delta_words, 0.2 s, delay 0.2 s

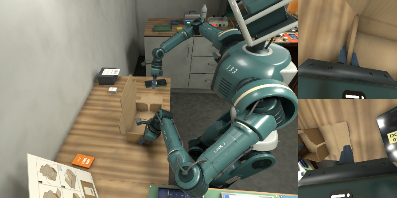R 2 731 982, -15 91 -39, 12 41 90, 0. L -68 773 598, -53 84 8, 16 0 99, 9. Base. Camera 798, -3 65 76, 100 4 0

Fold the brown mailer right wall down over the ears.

R right 2 down 13 away 19 tipnear 7 ccw 2 tipright 4 L down 3 near 1 tipaway 0 close 2 B500500500
